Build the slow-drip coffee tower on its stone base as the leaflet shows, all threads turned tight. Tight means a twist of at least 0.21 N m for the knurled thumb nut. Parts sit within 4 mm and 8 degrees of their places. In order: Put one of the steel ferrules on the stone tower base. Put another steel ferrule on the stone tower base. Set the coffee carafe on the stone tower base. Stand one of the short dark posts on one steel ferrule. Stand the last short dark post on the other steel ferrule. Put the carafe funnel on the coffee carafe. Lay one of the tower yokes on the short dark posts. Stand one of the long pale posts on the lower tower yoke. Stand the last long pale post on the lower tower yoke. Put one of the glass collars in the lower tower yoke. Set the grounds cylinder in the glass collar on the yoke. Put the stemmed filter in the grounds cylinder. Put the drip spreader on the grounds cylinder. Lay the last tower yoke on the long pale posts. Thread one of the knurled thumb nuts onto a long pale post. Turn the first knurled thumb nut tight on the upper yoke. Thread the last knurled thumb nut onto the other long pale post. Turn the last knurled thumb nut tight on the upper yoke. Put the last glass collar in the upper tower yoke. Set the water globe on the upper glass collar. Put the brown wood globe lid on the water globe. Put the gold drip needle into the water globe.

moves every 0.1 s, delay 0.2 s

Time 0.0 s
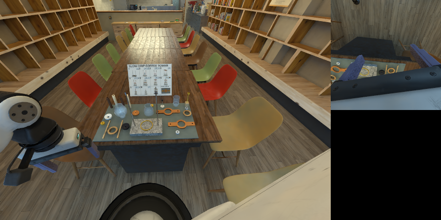C544 R431595286500600500407500463110e423553197 E478544

hold
R500497500
R500490500e500491500
R500484500e500483500
R500482500e500480500
R500487500e500486500
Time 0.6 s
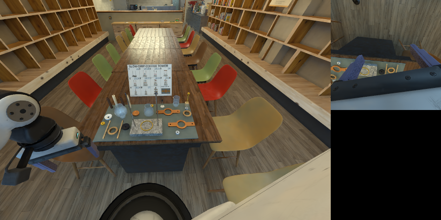C544 R431594286500600500407500463110e423554197 E478544

hold
R500499500
hold
hold
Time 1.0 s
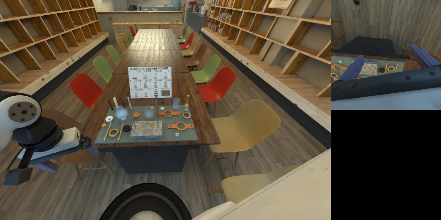C544 R431595286500600500407500463110e423552197 E478544

R509505508499497500460
R519512518497493499460
R529521527495489498460
R533527531494486497500e479492549
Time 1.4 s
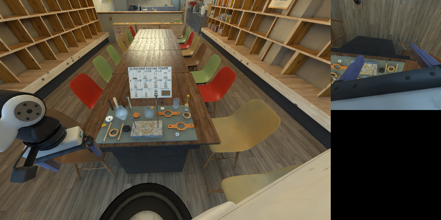C544 R433596288500600499408500461110e423552198 E478544

R536530532494485496460e476503556
R536532532494484495460
R536532531494483494468
R535531531494482494500
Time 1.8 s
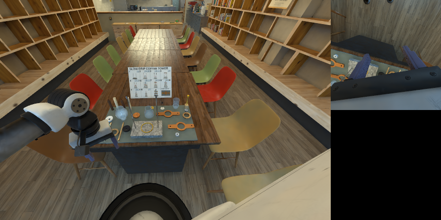C544 R447608300505599491417499444071e415549217 E478544

R534529530494482494500
R532529529495482493500
R532528529495481493500
R532528529496481493500
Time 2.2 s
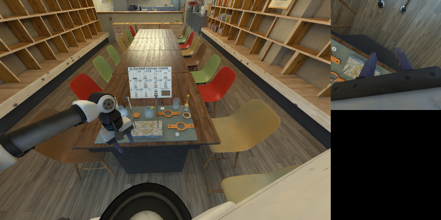C544 R460619311515598485432499427046e410551240 E478544

R532527529496482492500e499517537
R531527528497482492500
R531527529498482492500
R532527529498482491500
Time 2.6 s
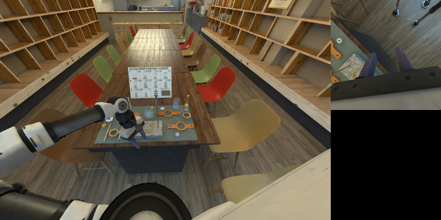C544 R474632325531594484456499410046e409557257 E478544

R532527530498482491500
R532527530499482491500
R533527530500482491500
R534527531500482491500
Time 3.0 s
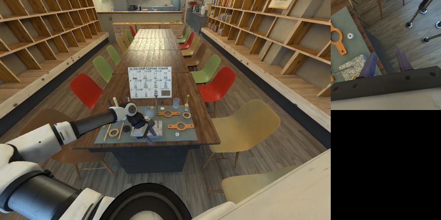C544 R488643336545589490480499402046e409567269 E478544

R535527532501482491500
R536528534502482492500
R537529534502482492500
R537529535502482492500
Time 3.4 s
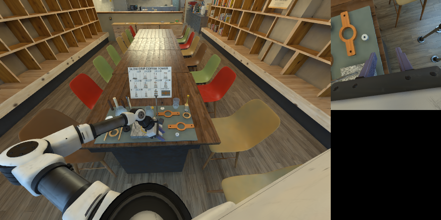C544 R502655349557582502505499400046e412579280 E478544

R537529535503483492500e519520530
R536528534503485493500
R530523529503488494500
R522516521502492496500
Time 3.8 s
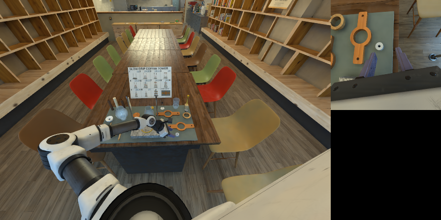C544 R517667363563576518528499404046e419588292 E478544

R511508512502496498500
R503502505
hold
hold
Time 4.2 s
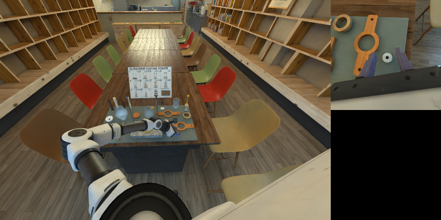C544 R525673370565572526537500407046e425593300 E478544

hold
hold
R501510501500499500500
R502521501
R502525501
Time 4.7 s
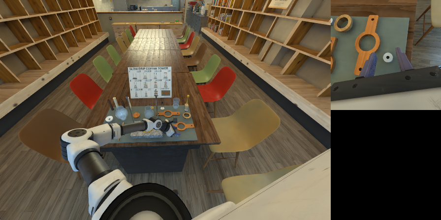C544 R525673370564572526537500407046e425593300 E478544

R500520501
R500511500
hold
R500500500
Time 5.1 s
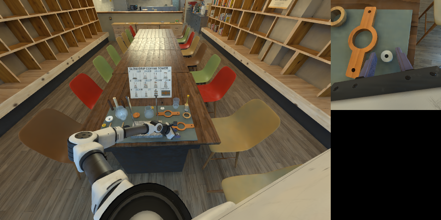C544 R526682371564572526538500408046e427598301 E478544

R499500500500500500460
R499500500500500500460
R500500500500499500460
hold
R500500500500500500460
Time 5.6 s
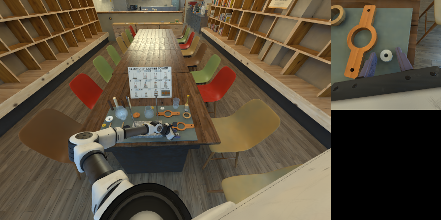C544 R526682371564572527538500408046e427599301 E478544

R500500500500500500471
R500498500
R500489500
R500478501500499500500
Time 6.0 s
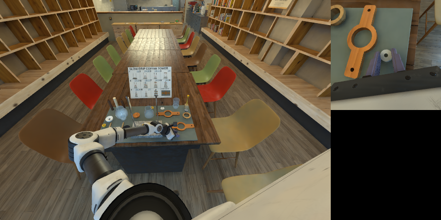C544 R526682371564572527539500408025e427599301 E478544

R498465501500497500500
R497455502500495500500
R495448503500492500500
R495446503500491500500
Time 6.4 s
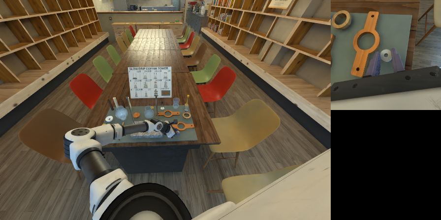C544 R525674371563572528540500409025e426592301 E478544

R494446503500491500500
R493447503500490500500
R492447504500490499500
R491447505500490499500
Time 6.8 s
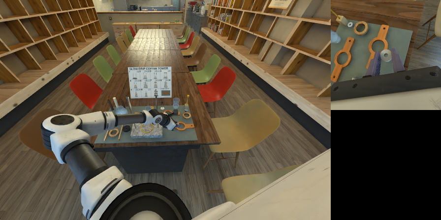C544 R523652372559572536551501414025e424572299 E478544

R488447506500490500500e499462483
R487448508500490500500e497474483
R484449510500492500500e493487482
R480451512500493500500e492492482
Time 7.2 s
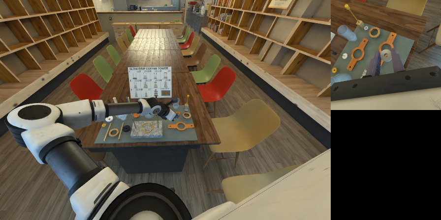C544 R519631374554572544563500422025e423557293 E478544

R475453513500495500500
R473456514
R467461515
R465466514
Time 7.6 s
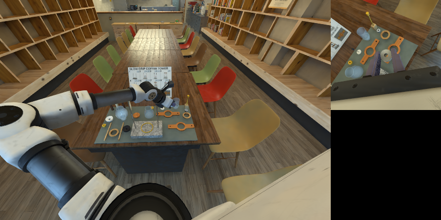C544 R512610378549572549571500429025e420552285 E478544

R468475510
R476484507
R487493504
R495498502
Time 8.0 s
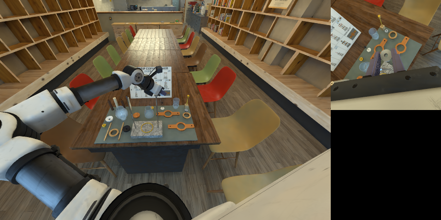C544 R498596383549572549571500429025e416554280 E478544

hold
hold
R495502498
R490503496
R488505495
